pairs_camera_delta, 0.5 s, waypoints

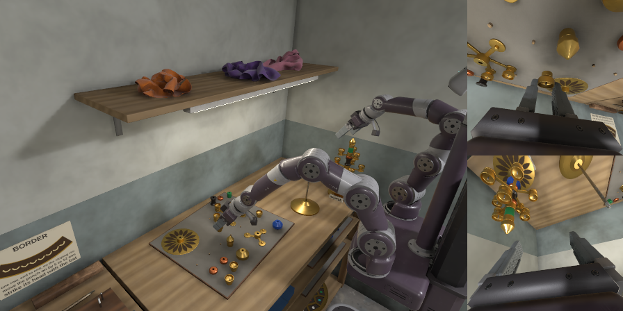R 530 -106 1324, -35 49 80, -83 22 -50, 94. L -61 285 1169, -56 60 57, -43 38 -82, 30. Base. Camera 843, 2 -90 -43

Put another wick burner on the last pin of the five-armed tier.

R: position x=+0 y=+0 z=+0 rotation rx=+0.0 ry=-0.1 rz=+0.1 | L: position x=+51 y=-19 z=+86 rotation rx=+0.0 ry=+9.2 rz=+4.7 grip=-30 | base forward=+0 left=+0 turn_left=+0.0
